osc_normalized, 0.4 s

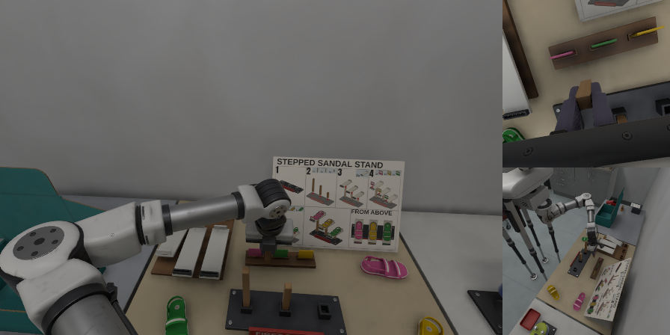R 676 -37 131, 20 -2 -98, -6 -100 1, 15. Base. Camera 259 1 674, 83 1 -56, 2 -100 0

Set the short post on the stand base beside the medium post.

[-0.354, -0.456, -0.014, 0.000, 0.000, 0.000, 1.00, 0.000, 0.000, 0.000]
